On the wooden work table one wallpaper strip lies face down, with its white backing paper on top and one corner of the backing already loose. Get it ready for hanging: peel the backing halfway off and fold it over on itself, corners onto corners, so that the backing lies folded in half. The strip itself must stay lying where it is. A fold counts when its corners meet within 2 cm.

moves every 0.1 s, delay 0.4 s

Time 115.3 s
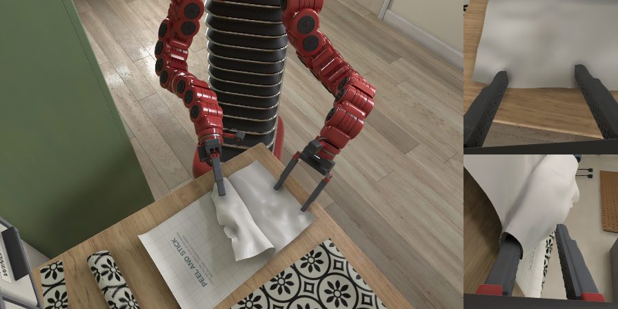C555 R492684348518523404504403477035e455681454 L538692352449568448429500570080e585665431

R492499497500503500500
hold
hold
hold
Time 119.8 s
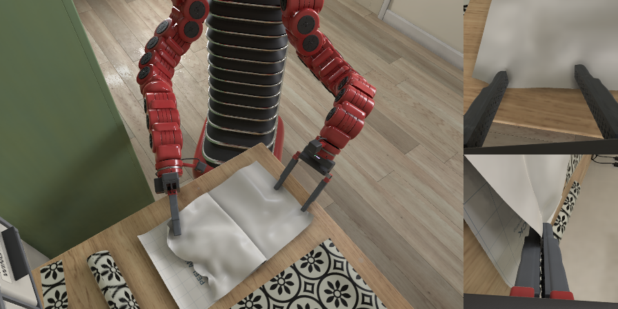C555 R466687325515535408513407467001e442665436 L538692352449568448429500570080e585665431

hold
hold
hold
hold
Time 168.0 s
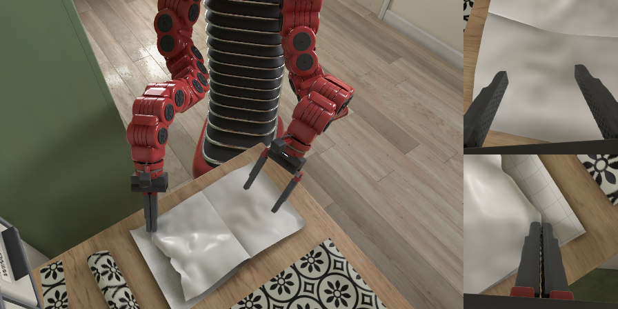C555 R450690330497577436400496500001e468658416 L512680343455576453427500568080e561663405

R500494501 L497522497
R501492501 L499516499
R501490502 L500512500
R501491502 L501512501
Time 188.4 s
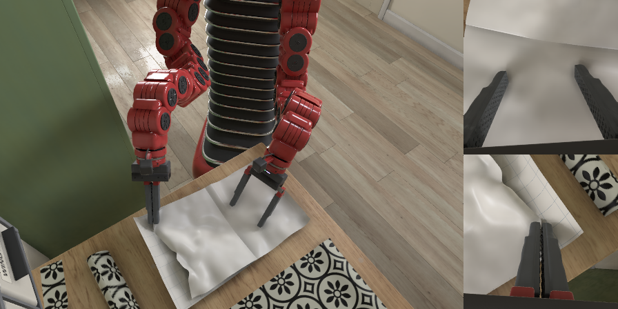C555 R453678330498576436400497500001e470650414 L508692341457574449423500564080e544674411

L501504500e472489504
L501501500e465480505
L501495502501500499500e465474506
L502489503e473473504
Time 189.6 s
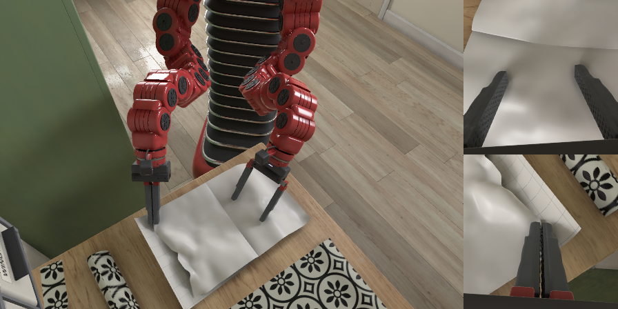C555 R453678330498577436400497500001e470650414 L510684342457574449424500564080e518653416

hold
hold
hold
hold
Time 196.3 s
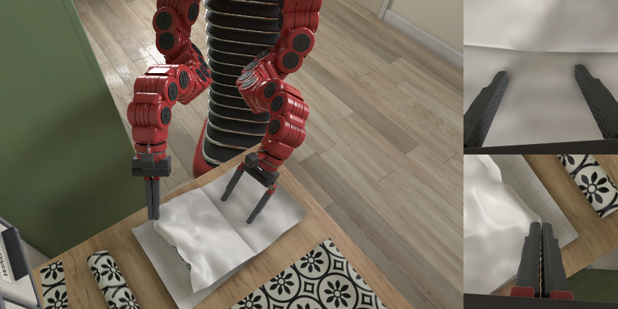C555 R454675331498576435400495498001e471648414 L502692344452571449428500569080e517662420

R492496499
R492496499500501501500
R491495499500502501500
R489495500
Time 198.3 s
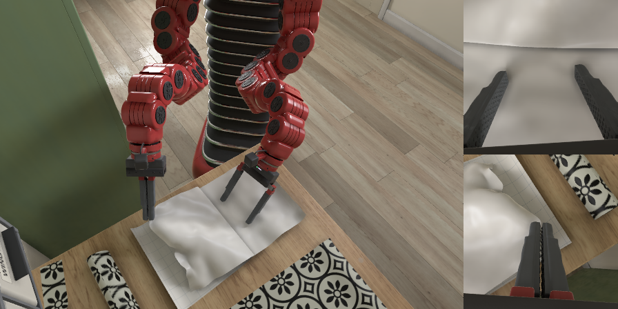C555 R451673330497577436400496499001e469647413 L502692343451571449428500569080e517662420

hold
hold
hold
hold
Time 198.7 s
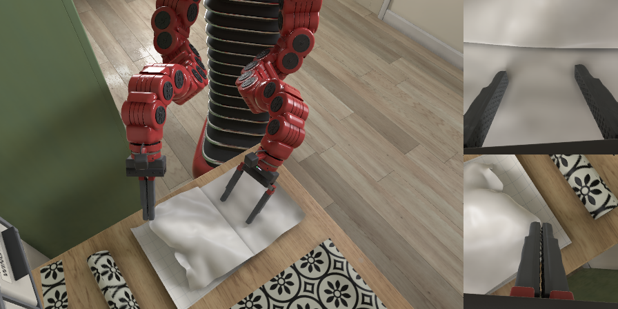C555 R451673330497577436400496499001e469647413 L502692343451571449428500569080e517662420

hold
hold
L500501501
L500503501
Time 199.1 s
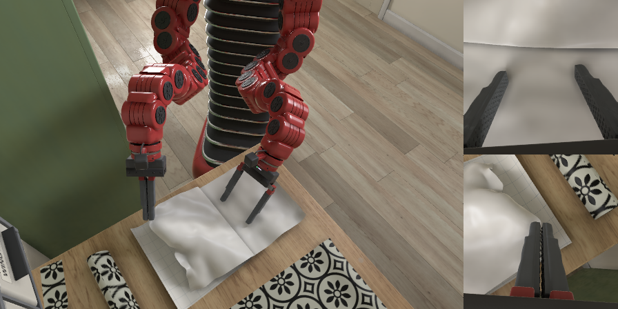C555 R451673330497577436400496499001e469647413 L502692343451571449428500569080e517662420

L500505501
R499498501499499500500 L500507501
R497498500
R495497500500500500500
R493497499
R492496499500502500500
R491496500
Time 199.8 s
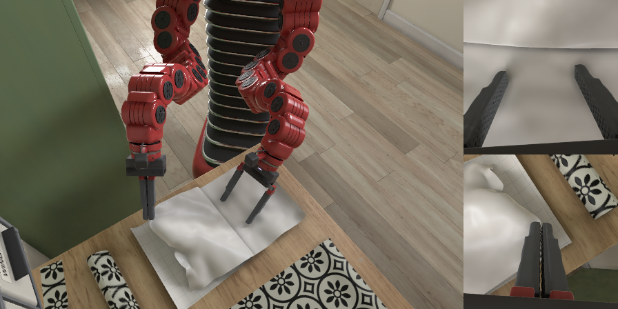C555 R451673330498576436400496499001e468647413 L502692343451570449428500569080e517662420

R491495500500502501500
hold
hold
hold
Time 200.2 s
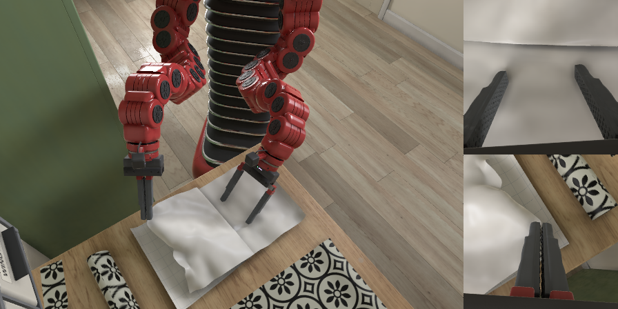C555 R450672330498577436400496499001e467646413 L502692343450570448428500570080e517662420

hold
hold
hold
hold
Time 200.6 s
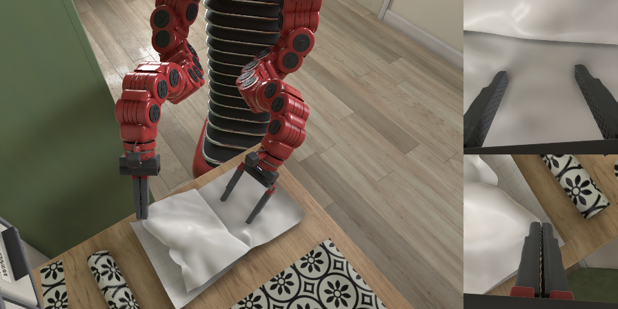C555 R448672330496577436400495500001e466646412 L502692343450570448428500569080e517662420

hold
hold
hold
hold
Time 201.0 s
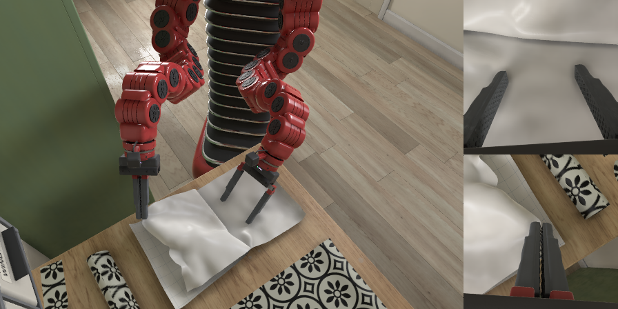C555 R448671330496577436400495500001e466646412 L502692343450570448428500570080e517662420

hold
hold
hold
hold
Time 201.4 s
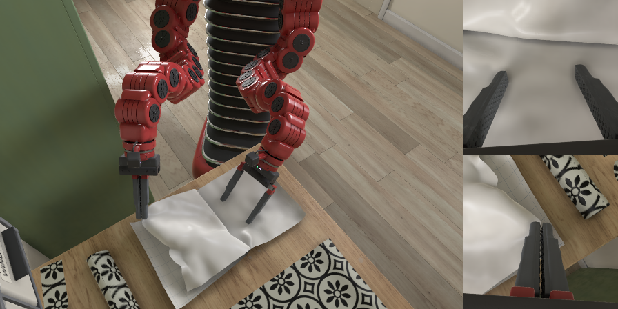C555 R448671330496577436400495500001e466646412 L502692343450570448428500569080e517662420

hold
hold
hold
hold
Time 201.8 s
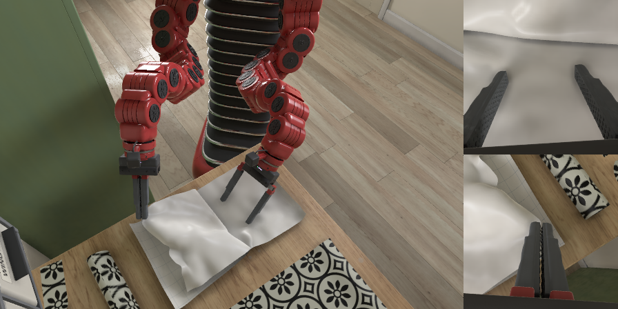C555 R448671330496577436400495500001e466646412 L502692343450570448428500569080e517662420

hold
hold
hold
hold
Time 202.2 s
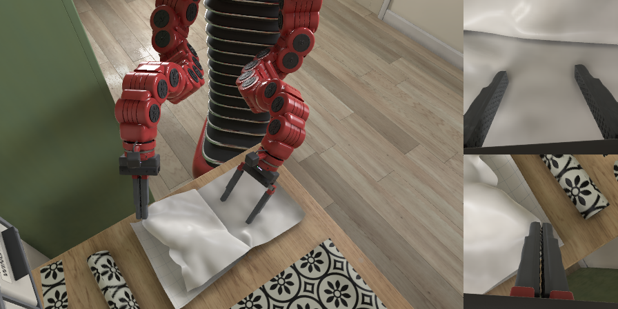C555 R448671330496577436400495500001e466646412 L502692343450570448428500569080e517662420

hold
R504501501
R509502502500499500500
R513504502 L500503501
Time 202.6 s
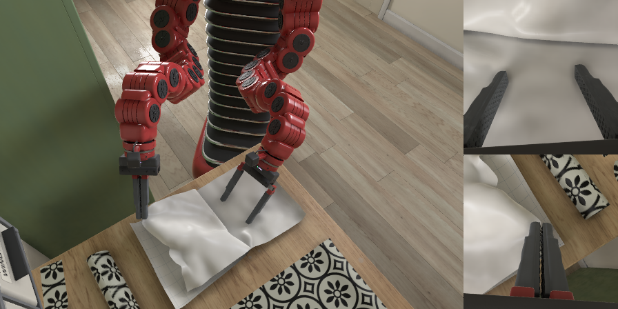C555 R448671330496577436400495500001e466646412 L502692343450570448428500569080e517662420

R513504502500498500500 L500499501
R510503501 L501491502
L503482502
L507470500
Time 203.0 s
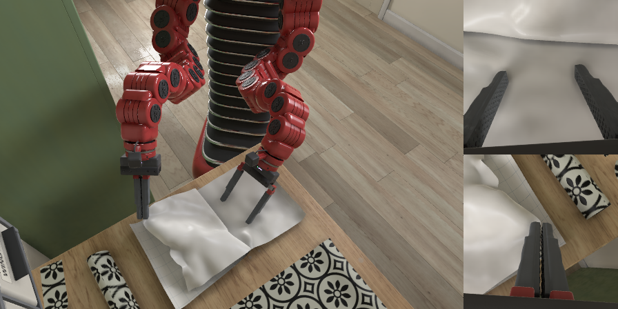C555 R449672330496577436400495500001e467646413 L502692343450570448428500569080e517662420

L512465496
L517469487500501500500
L518478479501503499500
L516490473501505499500
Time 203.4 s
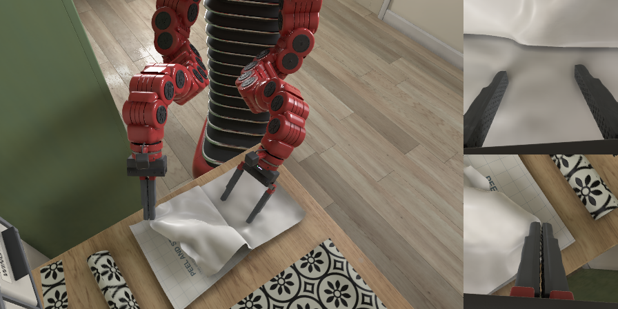C555 R452673330497577436400495499001e470647413 L502689344451571449428500569080e517659419

Re498500499 L512502473501506499500e537499472
Re498500499 L509506476500505500500e535504477
L507507482500504500500
L504505489
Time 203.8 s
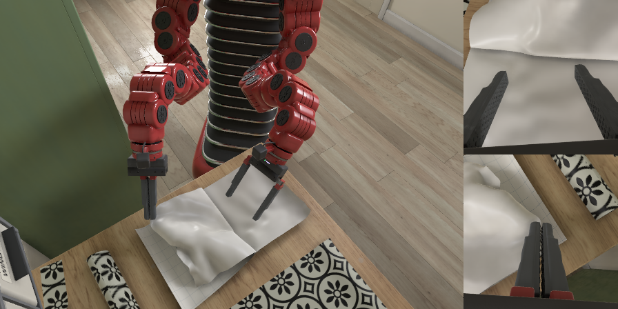C555 R452673330497577436400495498001e470647413 L507680339451572450429500570080e524653411

hold
hold
hold
hold
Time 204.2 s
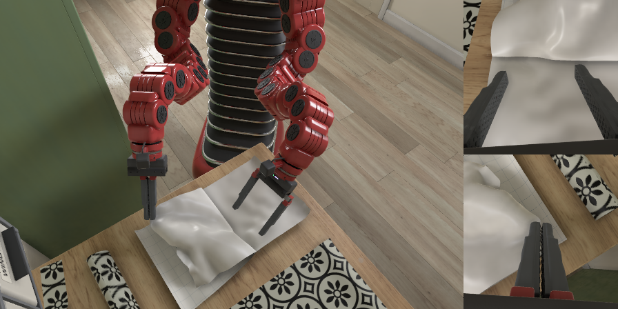C555 R452673330497577436400495499001e470647413 L510682332449573454433500574080e532654405

hold
hold
hold
hold
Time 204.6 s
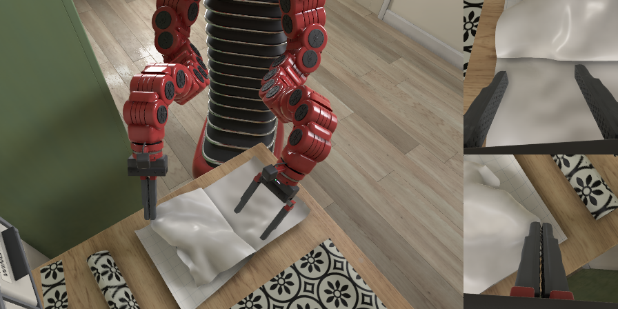C555 R452673330497577436400495498001e470647413 L510683330449573454433500575080e534654404

hold
hold
hold
L496507496500501500500
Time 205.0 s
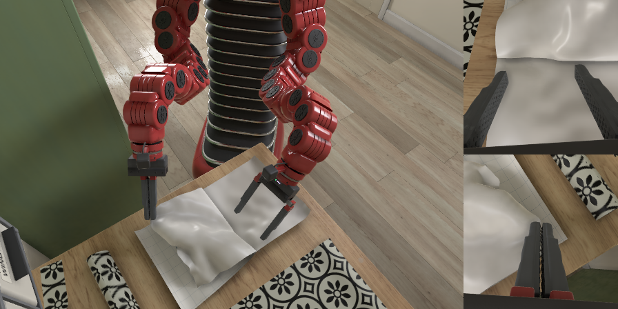C555 R452673330497577436400495498001e470647413 L510683330449572454433500575080e534654404

L493516491
L493522491
L495522495500501501500
L499518499
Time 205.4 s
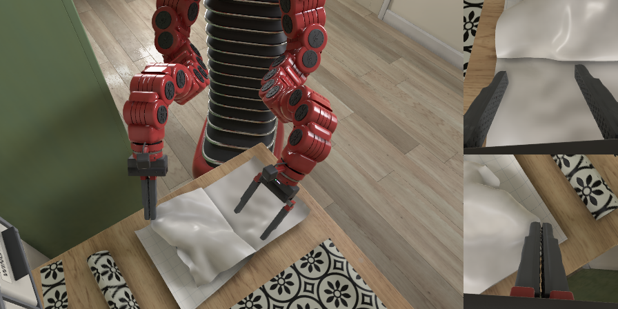C555 R452673330497577436400495498001e470647413 L510683330449572454433500575080e534654404

L500514501
R499498501 L500511501
R498498501 L500508500
R495497500
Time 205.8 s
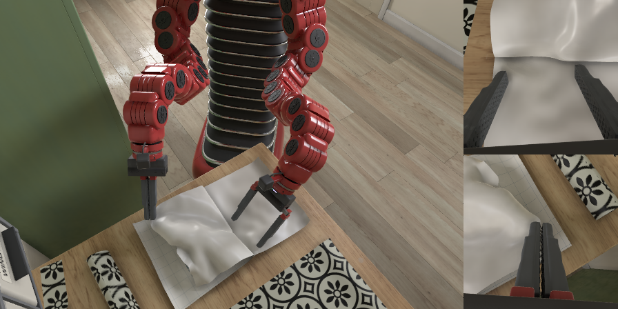C555 R452673330497577436400495499001e470647413 L508690327448573455434500575080e536658404

R494497499 L500507500
R492497498500501500500 L500507500501500499500
R492496499
R491496499500502500500
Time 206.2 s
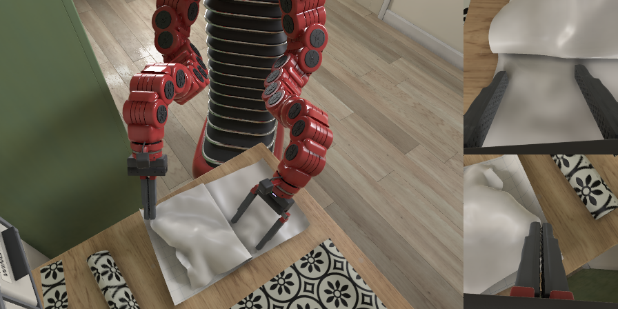C555 R452673331497577436400495498001e469646413 L508692327447572454435500576080e536660404

R491497499
hold
R496498500
R498498500
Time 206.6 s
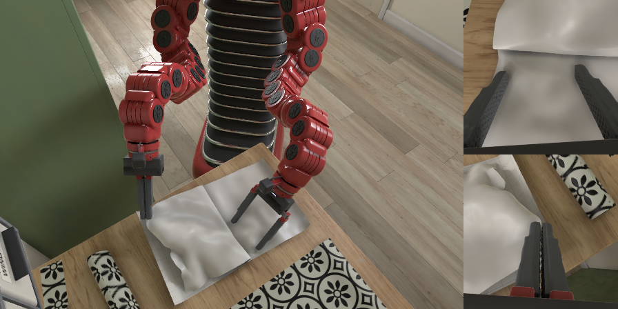C555 R449672330497577436400495499001e467646412 L508692327447571454435500576080e536660404

hold
hold
hold
hold
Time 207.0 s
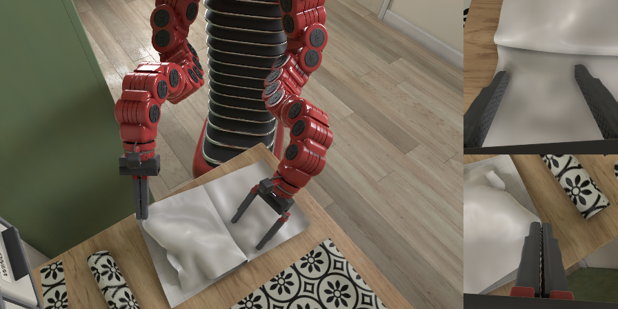C555 R448672330496577436400495500001e466646412 L508692327447571454434500576080e536660404

hold
hold
hold
hold
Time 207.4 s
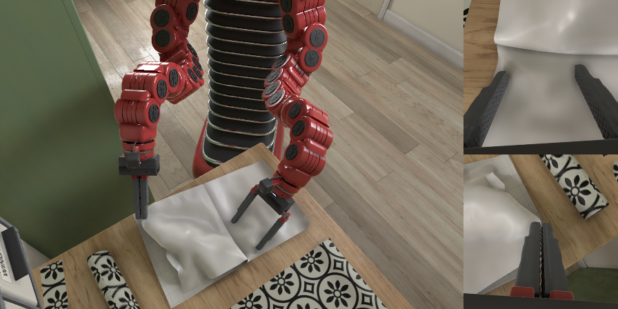C555 R447671330496577436400495500001e466646412 L508692327447571454434500576080e536660404

hold
hold
hold
hold
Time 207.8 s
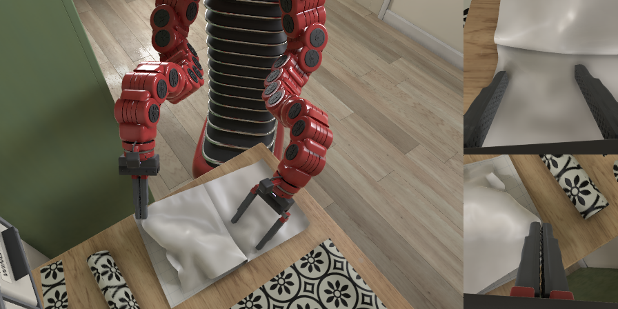C555 R447671330496577436400495500001e466645412 L508692327447571454434500576080e536660404

hold
hold
hold
hold
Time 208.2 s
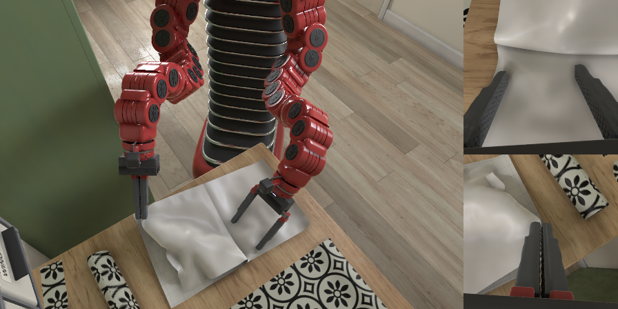C555 R447671330496577436400495500001e466645412 L508692327447571454435500576080e536660404

hold
hold
hold
hold
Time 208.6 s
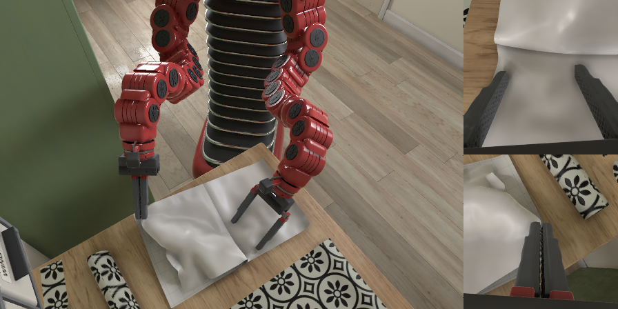C555 R447671330496577436400495500001e466645412 L508692327447571454434500576080e536660404

hold
hold
hold
hold
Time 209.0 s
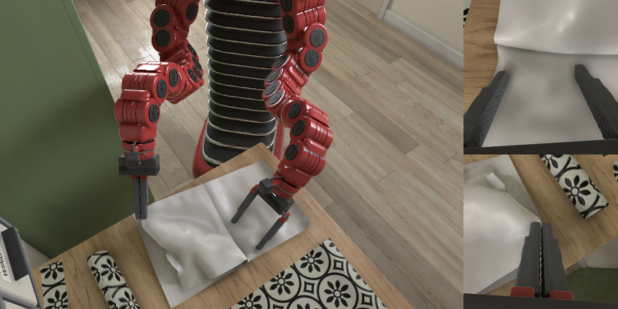C555 R447671330496577436400495500001e466645412 L508692327447571454434500576080e536660404

hold
hold
hold
hold
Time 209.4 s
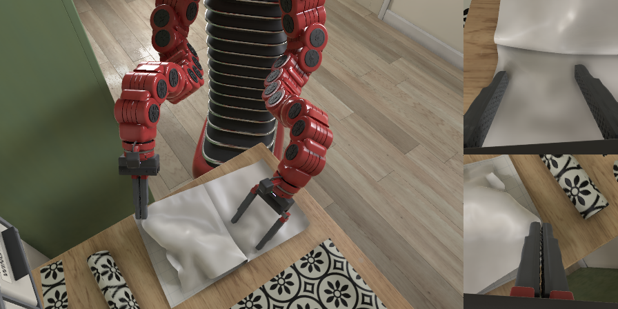C555 R447671330496577436400495500001e466645412 L508692327447571454434500576080e536660404

hold
hold
hold
hold
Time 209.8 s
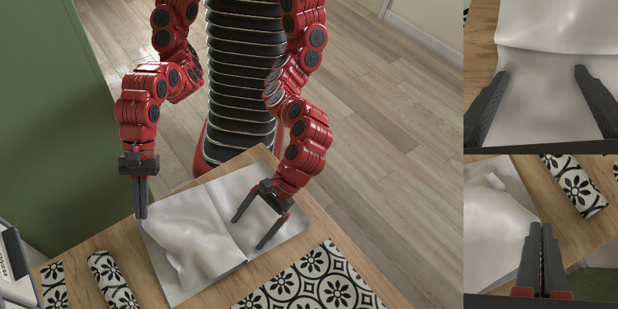C555 R447671330496577436400495500001e466645412 L508692327447571454434500576080e536660404

hold
hold
R500501500 L501505500
R499504500 L501503500
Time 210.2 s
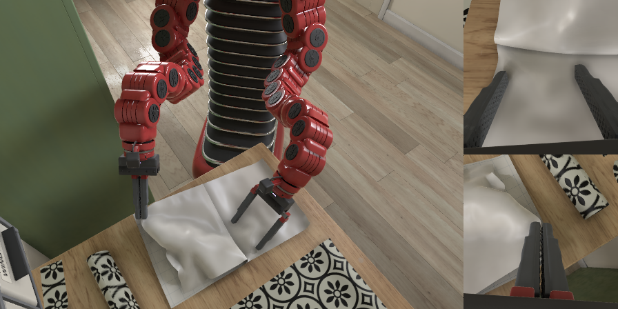C555 R447671330496577436400495500001e466645412 L508692327447571454434500576080e536660404

R498508499500501500500 L501503500501498499500
R496512498 L502503500501497499500
R494516497500502500500 L504503499501495499500
R493519496 L505503499501494499500
R494521496499502500500 L505503499501494499500
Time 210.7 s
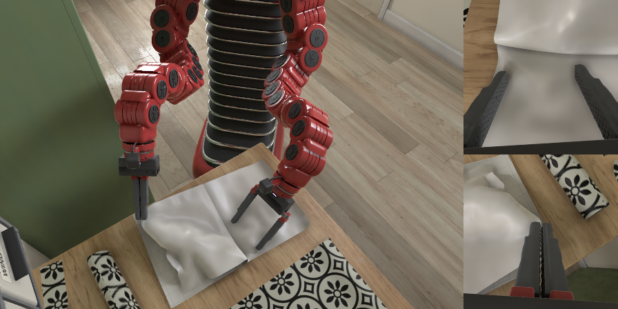C555 R447673330496577436400495501001e466646412 L508692327447572454434500575080e535660404

R494522496 L506503499501494499500
R495522497 L505503499501495499500
R495521498500502500500 L504503499501495499500
R496517499 L504505499
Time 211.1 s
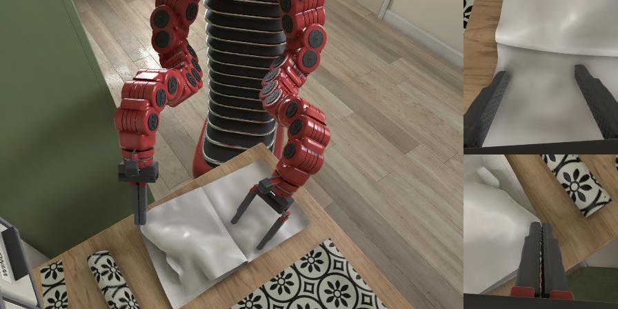C555 R445678328495577436400495502001e464650412 L509692327450572452431500572080e533660406

R497513500 L503506500501498499500
R497510500
R498508500
R498505500500501501500 L503507500
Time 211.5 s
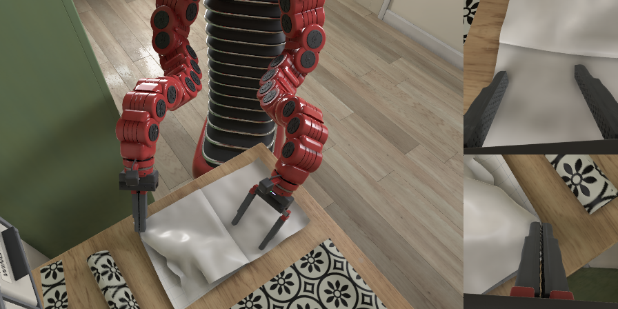C555 R444685327494577436400496504001e463654413 L509692327452572449428500569080e532660406

hold
hold
R499500500
hold
